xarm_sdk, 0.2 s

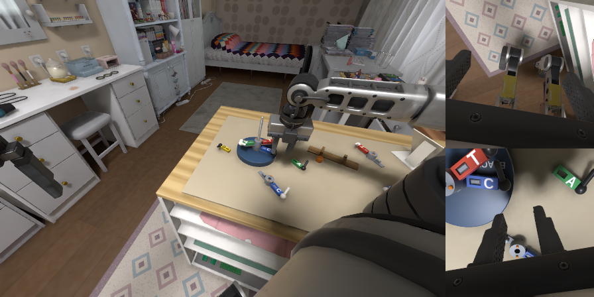R 329 -427 84, 8 -8 -99, -73 -68 0, 33. L 378 142 228, 0 0 -100, 0 -100 0, 110. Base. Head -34 41. Camera 109 -48 441, 62 -43 -66, -57 -82 0
right.set_servo_cartesian([329.2, -427.5, 84.1, -180.0, -6.5, -47.1])
right.set_gripper_position(257)
left.set_servo_cartesian([377.6, 141.8, 228.4, 179.9, 0.0, 0.0])
left.set_gripper_position(850)
base.move(0.0, 0.0, 0.0)
head.move(-34.5, 41.3)

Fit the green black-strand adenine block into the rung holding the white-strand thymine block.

right.set_servo_cartesian([314.7, -456.6, 79.0, -179.9, -3.6, -28.7])
left.set_servo_cartesian([377.7, 141.8, 228.4, 180.0, 0.0, 0.0])
base.move(-0.3, 0.0, 0.0)
head.move(-34.4, 41.3)
